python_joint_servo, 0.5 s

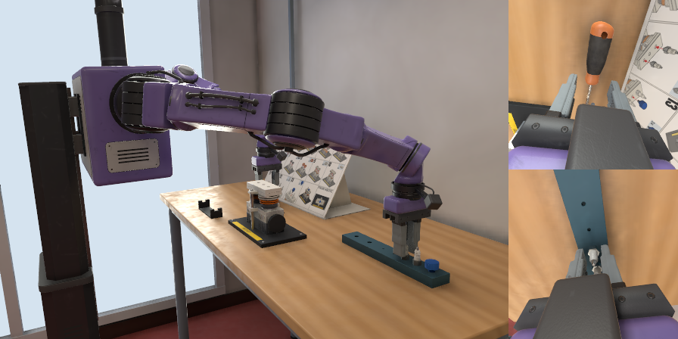R joints 83 53 78 67 -62 -85 -50, 579 -413 47, 0 0 -100, 100 -2 0, 26. L joints 107 30 44 85 -51 -65 148, 556 205 59, 1 0 -100, 100 -3 1, 50. Torso joints 796. Base. Camera -106 -1069 416, 43 88 -19, 90 -44 -4
right.servo_j([1.443, 0.931, 1.355, 1.176, -1.089, -1.485, -0.876])
right.gripper.move(0.026)
left.servo_j([1.864, 0.523, 0.766, 1.475, -0.887, -1.136, 2.576])
left.gripper.move(0.050)
torso.move(0.796)
base.move(0.000, 0.000, 0.000)

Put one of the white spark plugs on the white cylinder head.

right.servo_j([1.445, 0.933, 1.355, 1.181, -1.089, -1.486, -0.873])
right.gripper.move(0.000)
left.servo_j([1.866, 0.525, 0.764, 1.481, -0.889, -1.134, 2.578])
